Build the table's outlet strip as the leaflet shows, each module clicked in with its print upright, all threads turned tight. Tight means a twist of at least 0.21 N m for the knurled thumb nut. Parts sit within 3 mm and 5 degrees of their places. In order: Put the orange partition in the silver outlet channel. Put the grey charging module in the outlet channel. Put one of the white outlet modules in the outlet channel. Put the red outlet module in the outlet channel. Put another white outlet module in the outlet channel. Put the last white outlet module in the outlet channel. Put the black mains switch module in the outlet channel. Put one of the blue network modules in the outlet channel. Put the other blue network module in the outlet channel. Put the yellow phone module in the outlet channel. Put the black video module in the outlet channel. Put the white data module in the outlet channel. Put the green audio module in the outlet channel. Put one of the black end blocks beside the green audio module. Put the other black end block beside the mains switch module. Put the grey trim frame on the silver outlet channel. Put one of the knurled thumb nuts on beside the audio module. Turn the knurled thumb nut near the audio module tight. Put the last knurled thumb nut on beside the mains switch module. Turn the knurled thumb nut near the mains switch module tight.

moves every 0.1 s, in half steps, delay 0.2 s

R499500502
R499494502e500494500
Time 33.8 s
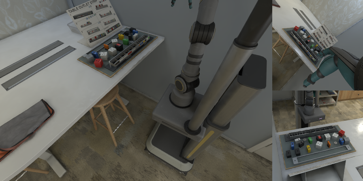C550 R558572451500600500415500553081t513490603i518589604m503590605e565577384

R499480502e500480500
R497460501e499462502
R497446501e498450503
R499442502e497446505
R499448502e501446498
R499464502e503458495
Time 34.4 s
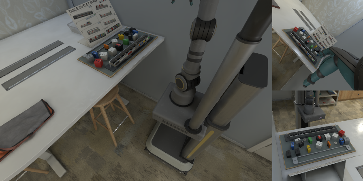C550 R558567451500600500415500553081t513490603i518589604m503590605e565572384

Re503476495
hold
hold
hold
R493502505497502501500
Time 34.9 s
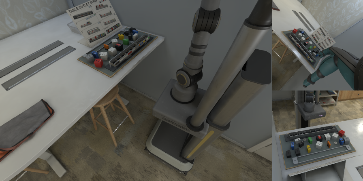C550 R558560451500600500415500553081t513490603i518589604m503590605e565564383

R481510509493508500500
R460524516486514504500
R435538520479524504500
R409554521473532503500
R380568515472538497500e496496475
R355580506474540494500e493496468
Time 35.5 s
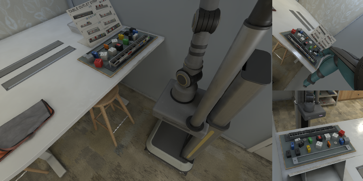C550 R553563453499600494419502558081t513490603i518589604m503590605e564564383

R336590487481542489500e493496464
R322596467492540486500e497498459
R316596446503536483500e499500455
R323594426514528488500e500502456
R336588413523520493500e503502455
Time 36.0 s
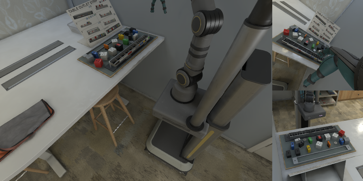C550 R524580452499597477439517577081t513490603i518589604m503590605e563564377

R354580405527512497500e505504456
R376568407530506501500
R403556416526500504500
R432540434520498505500
R458526457511498504500
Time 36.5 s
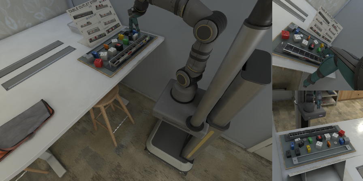C550 R491598435503600491452509587081t513490603i518589604m503590605e564564369

hold
hold
hold
hold
hold
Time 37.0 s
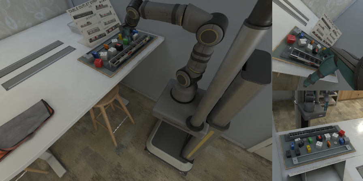C550 R482603426500600500451500587081t513490603i518589604m503590605e564565366

hold
hold
R500500504
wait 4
B504501499
B513505497
R496500502 B527511493
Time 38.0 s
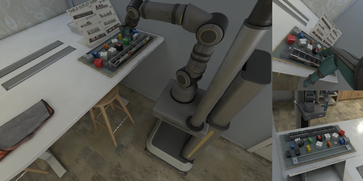C550 R482603426500600500451500587081t513490603i518589604m503590605e564565366

B541516490
B552519487
B559522486
B562523485
B562524485
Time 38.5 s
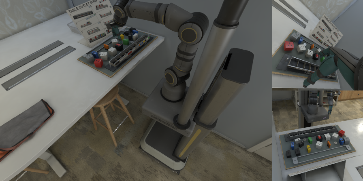C550 R465603433500600500454500589081t513490603i518589604m503590605e549564369

B558522485
B551519487
B541515490
B528511493
B514505497
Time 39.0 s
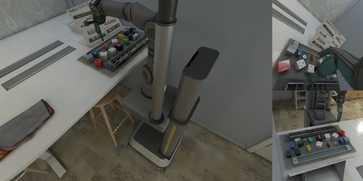C550 R438603444500600500458500591081t513490603i518589604m503590605e519565377

hold
hold
hold
hold
hold
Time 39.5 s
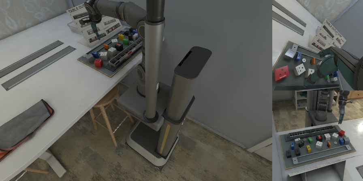C550 R434603447500600500459500591081t513490603i518589604m503590605e511565379

hold
R499508513500510500500t500502501i500498501m500498500
R499520530500522500500t500507501i500493501m500492500
R497542556500544500500t500511501i500489501m500488500
R496562581500564500500t500512500i500488500m500488500
R497576600500582500500t500512500i500489500m500488500
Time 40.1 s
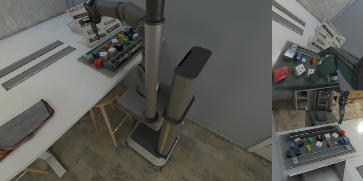C550 R434604448500600500463500593081t513492604i518586605m503587605e510564380

R494582613502590501500t500512500i500489500m500488500
R496584618502594501500t500513500i500488500m500488500
R495586615503592499500t500513500i500489500m500488500
R496584602503584499500t500511500i500488500m500488500
R496580581503568499500t500508500i500495500m500495500
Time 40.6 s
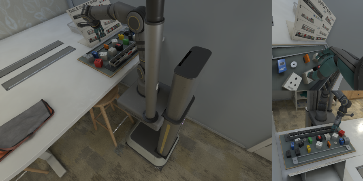C550 R433619467500600499517501599045t513510605i518568606m503568605e499566401

R498564555503546499500t500503500i500495500m500495500
R501546531i500499500m500499500
R500524512500510500500t501506498i500493498m500496499
R501510503t500501500i500499500m500499500
Rt500506499i500496499m500498499
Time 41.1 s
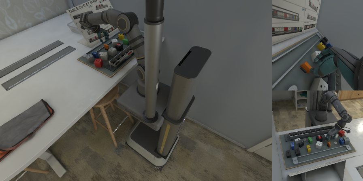C550 R432634483500600500559500581024t513521605i518557606m504557605e486577420

Rt501512497i500493498m500496499
Rt500499500i500501500m500501500
Ri500504501
Rt499492502
hold
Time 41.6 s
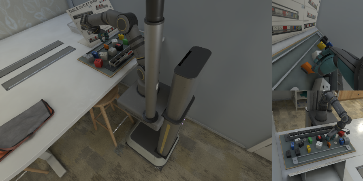C550 R433635484500600500560500580009t514530602i518550604m504554604e485577420

hold
R502518504
R502536504502500501500
R504544505
R502538501
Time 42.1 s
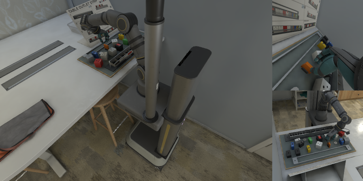C550 R433637484500600500560500580022t513522604i518556605m503557605e485577420

R502524501
hold
hold
hold
hold
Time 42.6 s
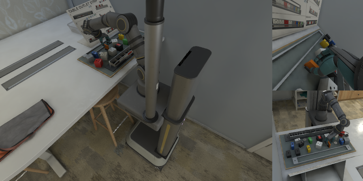C550 R433643484500600500560500580022t513522604i518556605m503557605e485578421

hold
Rt500504500i500498500m500498500
Rt500506500i500495500m500496500
Rm500496500
Rt500505500i500495500m500495500
Rt500504500i500495500m500495500
Rt500504500i500495500m500495500
Rt500501500m500495500
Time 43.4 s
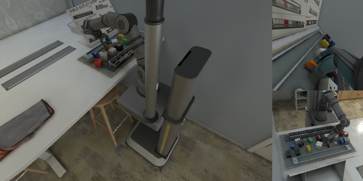C550 R433643484500600500560500580010t513528605i518551605m504552605e485578421

Rt500502499i500498499m500500499
Rt501508497i500496498m500499499
Rt501515495i499493497m500498498
R500496500t502517494i499491496m500496498
R500482500
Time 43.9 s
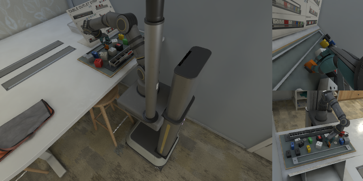C550 R433643484500600500560500580007t513529604i518548605m503549605e485578421

R500462500t502514495i500490496m500495498
R502434501
R506416501
R528422503
R556444503
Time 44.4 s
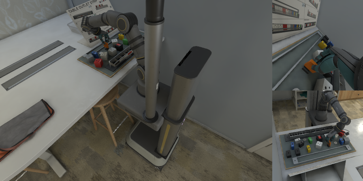C550 R433636484500600500560500580006t513531604i518548605m503549605e485577420

R596472506
R628488508
R652496510
R662498509
R663500510
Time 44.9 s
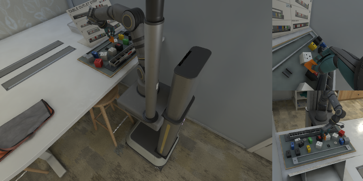C550 R449627485499600501559500580005t513531604i518548605m503549605e494571413

R660500508
R651500507
R635502507
R599510505
R562520504
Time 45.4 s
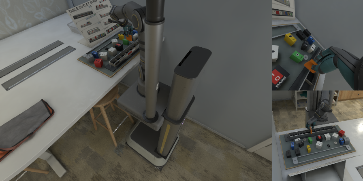C550 R482627487499600501559500580005t513531604i518548605m503549605e505565397

R528526503
R510526503
R501518503
hold
hold
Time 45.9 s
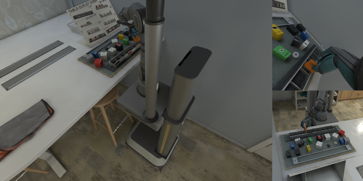C550 R493631487499600501560500580005t513531604i518548605m503549605e507564393

R500500500
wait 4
R500502500
R500504500500498500500
R500508500
R500510500
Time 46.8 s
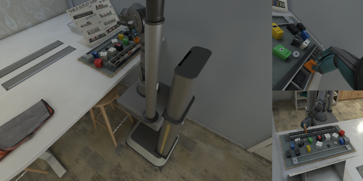C550 R493632487500600500560500580005t513531604i518548605m503549605e507564394

R500512500
R500514500
R499514502
R499514502
R499514502
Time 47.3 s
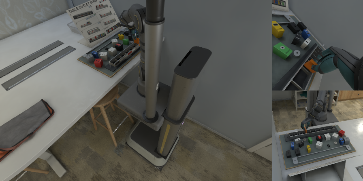C550 R493634487500600501559500581005t513531604i518548605m503549605e507564394

R499512502
R500508500
hold
hold
hold
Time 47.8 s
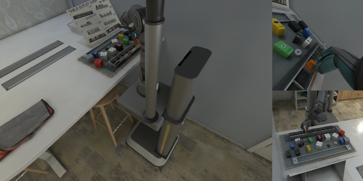C550 R493637487500600501559500581005t513530604i518548605m503549605e507564395

R499510502t501518493i498488495m501494497
R499522502t503527486i498481491m501491495
R499528502t504531483i498479490m501489495
R499528502t504531483
R500522500i499478489m500489495
R500516500
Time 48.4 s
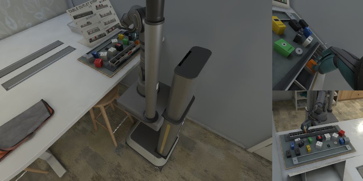C550 R493640487500600500559500581004t513532604i518548605m504549604e507564396

R500514500
R500514500498500499500
hold
hold
R502506501t503524488i500483492m501492496
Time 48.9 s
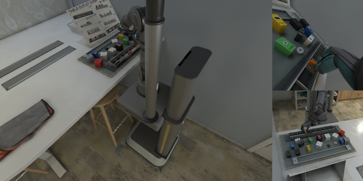C550 R493641487500600501559499581004t513532604i517548605m503548604e507564397

R502502501t501509497i500494498m500497499
R502500501t500499500i500501500m500501500
R500496500t500499500
R500482500t500499500i499502500m500502500
R498464499t500499500i499502500m500503500
R489452496500496500500t500495500i500506500m500506500
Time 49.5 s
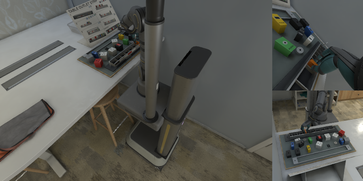C550 R493641487500600500559500581008t513529604i517550605m503550605e507564396

R474452489500488500500t500488500i501511500m500511501
R438468475500472500500t500484500i501515500m500515501
R405484460500456500500t500482500i501518500m500518500
R374496447500440500500t500486500i501514500
R357500439498432499500
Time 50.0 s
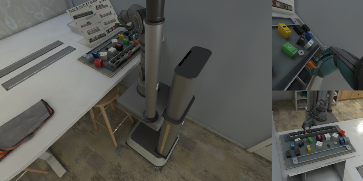C550 R487633484500600501551499586034t513516605i517562605m503563606e507564392

R348500434498428499500
R347500433498428499500
R347498433499428502500
R346498435499428502500
R346500435499428502500
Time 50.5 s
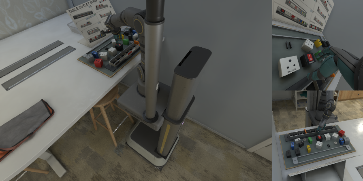C550 R458633471501600501505499600056t513505605i518574605m503573605e508564387

R346500435499428502500
R346500435499428502500
R350500435499430502500
R365504442499438502500
R387506452499448502500e464512553
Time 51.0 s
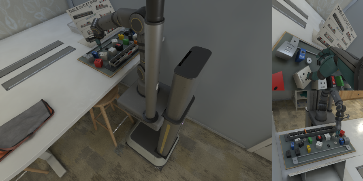C550 R426632457501600501455500589056t513505605i518574605m503573605e504564392

R425512470499464502500e473512542
R458516485499480502500
R484514495
R494508499
hold
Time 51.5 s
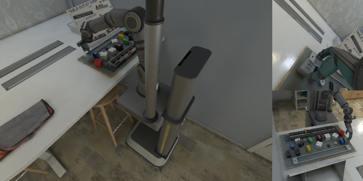C550 R407634449500600500431500572056t513505605i518574605m503573605e497566401

hold
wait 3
R501518503
R501536503
R501546503
R502540501
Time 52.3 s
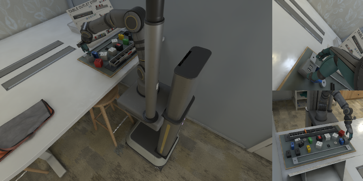C550 R407635449500600500431500572056t513505605i518574605m503573605e497567402

R500524500
hold
R499502502
hold
hold
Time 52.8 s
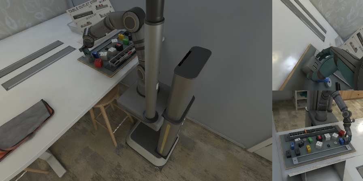C550 R407643449500600500431500572056t513505605i518574605m503573605e495567404

Rt500506500i500495500m501495500
hold
Ri500495500m500495500
Rt500505500i500495500m500495500
Rt500504500i500495500m500495500
Rt500504500i500495500m500495500
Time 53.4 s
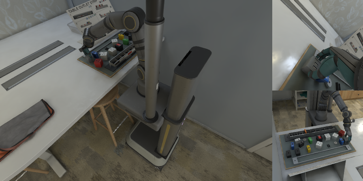C550 R407643449500600500431500572046t513510605i518569605m504568605e495567404

Rt500502500i500498500m500499500
Rt500509499i500495500m500499500
Rt501516497i500492498m500497499
Rt501517497i499490498m500496499
R502490501t501518497i499488498m500493499
R502474501t501517497
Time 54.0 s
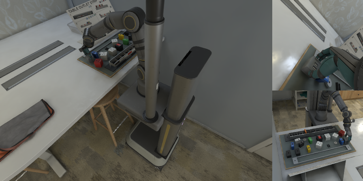C550 R407643449500600500431500572041t513513604i518566606m503566605e495567404

R501446503
R501420503
R509416505500508500500
R523432509500524500500
R544458516498546499500
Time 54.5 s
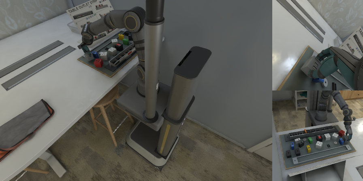C550 R407636449500600500431500572040t513513604i517565605m503566605e497567402

R565480527498570499500
R584492535500586500500
R593498539500596500500
R598500539501600498500
R598500539501602498500
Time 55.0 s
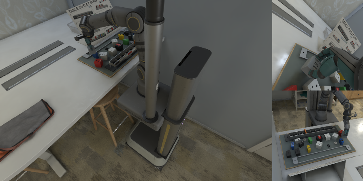C550 R417627453500600499459501591040t513513604i517565605m503566605e500565397

R597500541501602498500
R597500541501602498500
R597500541501602498500
R598502539499602497500
R598500539499602497500
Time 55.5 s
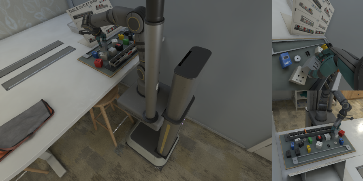C550 R437627460499600500529501596040t513513604i517565605m503566605e500565397

R598502539498602499500
R598502539500602500500
R598502539501602498500
R596500538499602497500
R596500538499600497500e499520557
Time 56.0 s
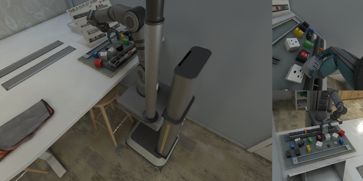C550 R457627468499600500586501551040t513513604i517565605m503566605e497567405

R596500538498600499500
R598500539498600499500
R592500538498594499500
R580502533501584498500
R560506524501564498500
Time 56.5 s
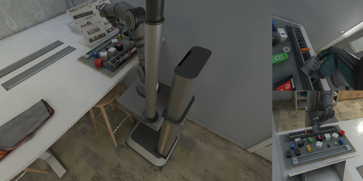C550 R477627476499600500598501481040t513513604i517565605m503566605e497571416

R539512513500540500500
R518512506500518500500
R505508503500506500500
hold
hold
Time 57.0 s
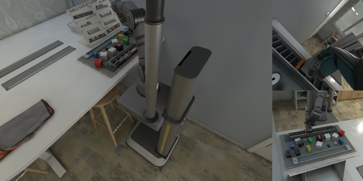C550 R489628481500600500581500441040t513513604i517565605m503566605e498575423

R500500500
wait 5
Rt500517497i500489498m500493498
hold
R498500499
hold
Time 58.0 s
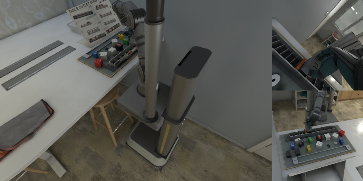C550 R489629481500600500580500440040t513513604i517565605m503566605e498575423

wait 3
R502500501
R501502503
R501504503497500501500
R501508503
R500510500
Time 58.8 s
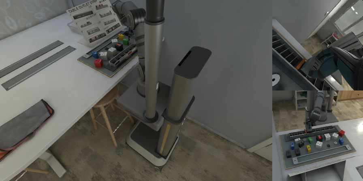C550 R489629481500600500580500440040t512513604i518565605m503566605e498575423

R500512500
R500512500
R499512502
R499512502
R500512500
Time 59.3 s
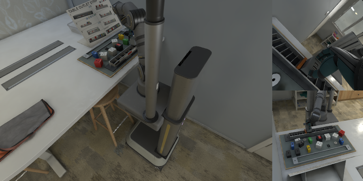C550 R489631481500600499580500440040t512513604i518565605m503566605e498575424

R500512500
R502512501
R500512500
R500512500
R500512500
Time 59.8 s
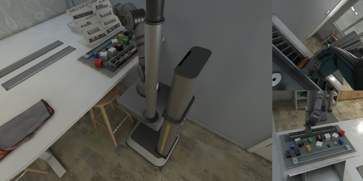C550 R489634481499600499580500440040t512513604i518565605m503566605e498576424

R500512500
R499512502
hold
hold
hold
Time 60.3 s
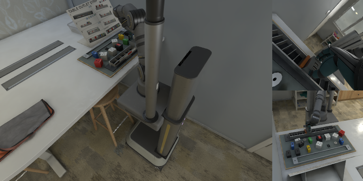C550 R489636481500600499580500440040t512513604i518565605m503565605e498576424

R498512499t501521496i500487498m500492498
R498524499t503533490i500479495m501488496
R498530499t503537487i499476494m501486496
R500532500500500500500t503538486i499475493
R499528502i499476493m500486496
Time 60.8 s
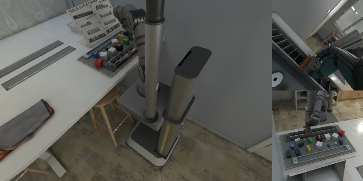C550 R489638481500600499580500440039t513513604i518564605m504565604e498576425

R500522500
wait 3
R499506502t501520496i499487498m500493499
R499502502t500501500i500500501m500499500
R499500502t500499500i500501500m500501500
R497496501t500499500i500501500m500502500
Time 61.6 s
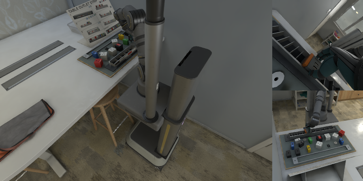C550 R490641481500600499580500440039t512513604i518564605m504565605e497576425

R497484501t500499500i500502500m500502500
R497468501t500498500i500502500m500502500
R494454503500496500500t500492500i500508500m500509500
R482450508500490500500t500493500i500508499
R454464519500472500500t500495500i499505500m500505500e488510509
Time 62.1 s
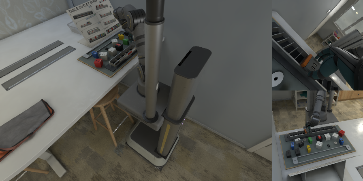C550 R489638481499600499580500440046t512510604i518568606m504568605e497576425

R422482533500452500500t500499500i499501500m500499500
R392496546500434500500m500498500
R373500555502422501500i500499500
R363500559502416501500
R363500559502416501500
